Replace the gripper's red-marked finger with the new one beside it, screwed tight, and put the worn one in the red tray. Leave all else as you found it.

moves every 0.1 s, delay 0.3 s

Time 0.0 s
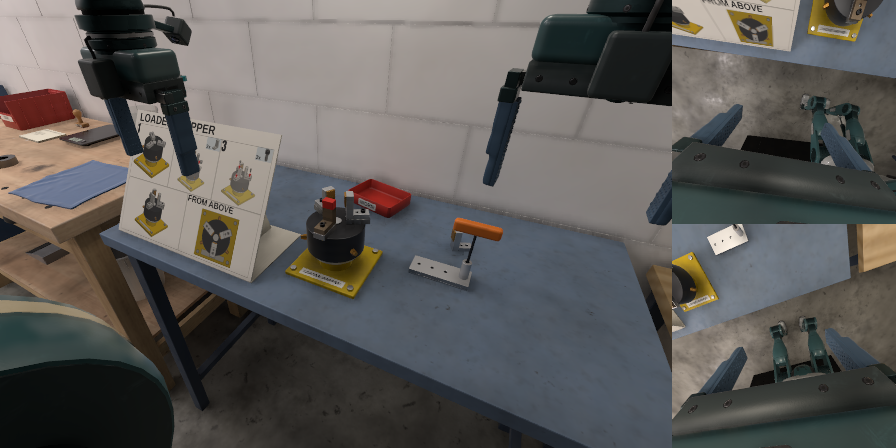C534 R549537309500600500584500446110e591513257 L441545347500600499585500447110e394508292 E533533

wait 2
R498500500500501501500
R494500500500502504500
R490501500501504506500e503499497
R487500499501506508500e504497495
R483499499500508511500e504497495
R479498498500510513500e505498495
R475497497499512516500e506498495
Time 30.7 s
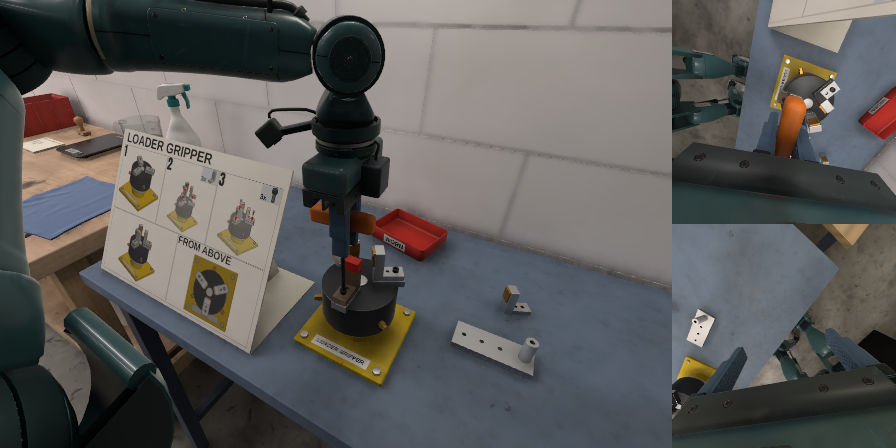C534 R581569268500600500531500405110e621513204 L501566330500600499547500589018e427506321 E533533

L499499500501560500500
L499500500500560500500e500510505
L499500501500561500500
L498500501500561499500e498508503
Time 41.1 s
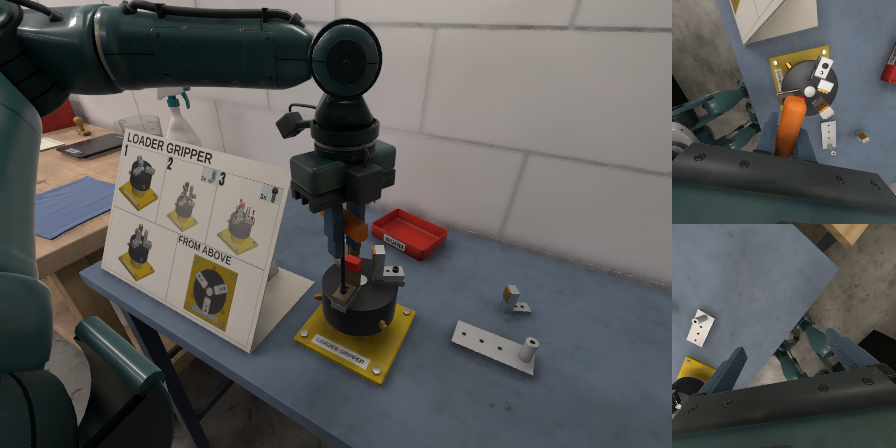C534 R581568268500600500531500405110e621512204 L501567330500600500574500567018e426512324 E533533

hold
L499502500500499500500
hold
L500498500500502500500
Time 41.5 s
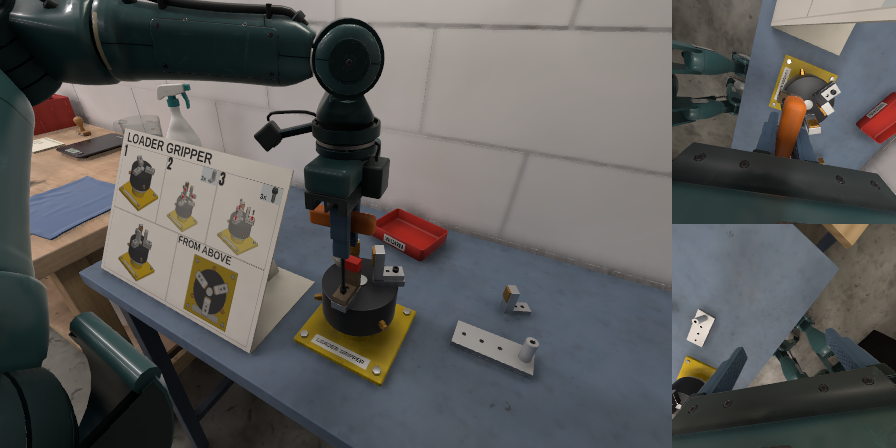C534 R581569268500600500531500405110e621512204 L501567330500600499539500592018e426509323 E533533

L499494500500508500500
L499494499500528500500
L499497499500548500500e500505503
L499500499501558500500
L498500499501561500500
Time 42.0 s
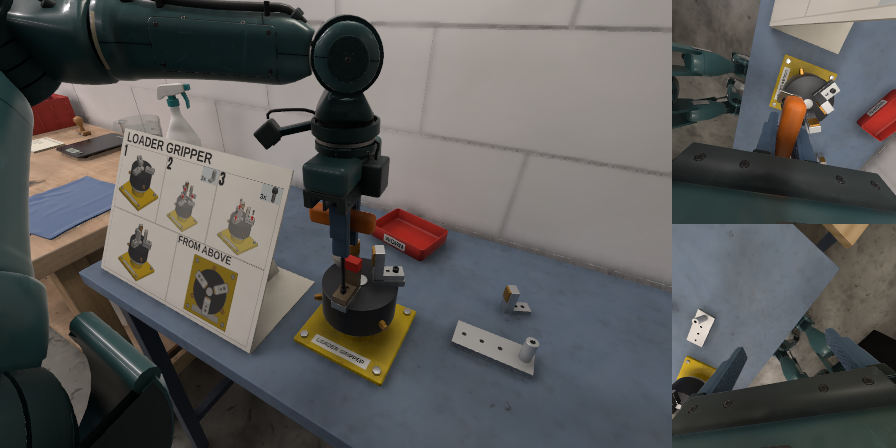C534 R581568268500600500531500405110e621512204 L501566330500600500543500590018e426509323 E533533

L498500500500561500500e498510505
L498500501500561500500
L499500501500561499500e499508503
L498500500501560499500
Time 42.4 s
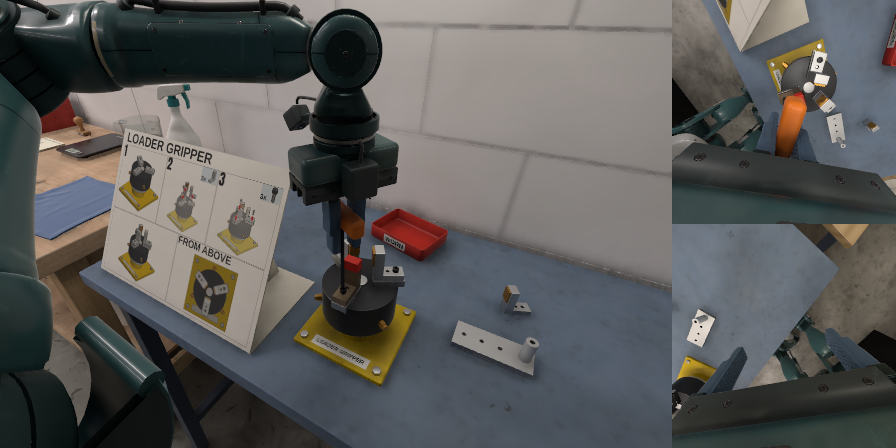C534 R581569268500600500531500405110e621512204 L501566330500600500593500536018e425513324 E533533

L499500501501561499500
L499500501501561500500e500507504
L500500502501561500500
L500500502501561500500
